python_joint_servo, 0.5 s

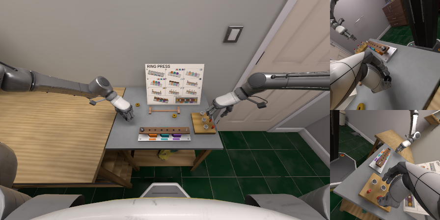R joints 82 85 -96 122 125 -41 -59, 498 -285 122, 0 0 -100, 0 100 0, 50, tips 13 18 134, 25 84 136, 7 84 135, -11 43 71. L joints 84 64 -119 90 -27 48 67, 536 237 52, 0 1 -100, 37 93 1, 16, tips 16 -33 135, 26 -66 136, 7 -65 135, -11 -44 67. Torso joints 714. Base. Head 0 50. Camera 133 0 608, 64 0 -77, 0 -100 0
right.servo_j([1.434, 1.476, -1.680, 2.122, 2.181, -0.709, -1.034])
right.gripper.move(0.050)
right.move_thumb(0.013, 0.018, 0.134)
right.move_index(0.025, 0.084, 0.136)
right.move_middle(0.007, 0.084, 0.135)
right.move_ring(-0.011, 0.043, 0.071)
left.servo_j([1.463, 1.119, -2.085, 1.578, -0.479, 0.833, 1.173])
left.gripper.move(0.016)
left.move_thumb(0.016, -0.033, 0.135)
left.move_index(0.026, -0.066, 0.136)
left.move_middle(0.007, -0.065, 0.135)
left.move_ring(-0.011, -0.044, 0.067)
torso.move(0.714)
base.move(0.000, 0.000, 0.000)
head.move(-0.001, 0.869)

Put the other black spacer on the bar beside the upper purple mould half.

right.servo_j([1.435, 1.476, -1.679, 2.123, 2.182, -0.711, -1.033])
right.move_thumb(0.014, 0.017, 0.134)
right.move_index(0.026, 0.085, 0.136)
right.move_ring(-0.011, 0.044, 0.071)
left.servo_j([1.605, 1.013, -2.125, 1.790, -0.482, 0.567, 1.472])
left.gripper.move(0.001)
left.move_thumb(0.016, -0.039, 0.134)
left.move_index(0.025, -0.063, 0.135)
left.move_middle(0.007, -0.064, 0.135)
left.move_ring(-0.011, -0.043, 0.068)
torso.move(0.713)
